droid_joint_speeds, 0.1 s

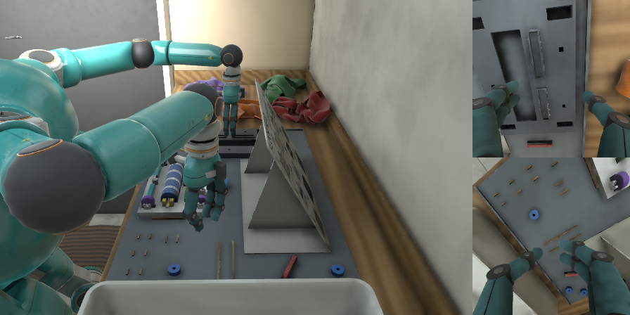R joints 113 102 -79 129 106 -85 10, 382 -314 138, 0 0 -100, 74 67 0, 25, tips 0 -22 145, 12 20 146, -12 20 146. L joints 100 57 -67 69 -90 90 98, 625 241 61, 0 -3 -100, 46 89 -2, 99, tips 0 59 146, 12 -58 146, -12 -58 147. Torso joints 399. Base. Camera 244 -899 606, 29 83 -49, 94 -33 0

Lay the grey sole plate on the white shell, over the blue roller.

[-0.01, 0.03, -0.01, 0.02, -0.01, 0.01, -0.02, 0.80, 0.000, 0.000, 0.000, 0.000, 0.000, 0.000, 0.000, 0.000, 0.000, -0.01, 0.01, 0.00, 0.02, 0.00, -0.01, 0.01, 0.21, 0.000, 0.000, 0.000, 0.000, 0.000, 0.000, 0.000, 0.000, 0.000, 0.000, 0.000, 0.000, 0.00]
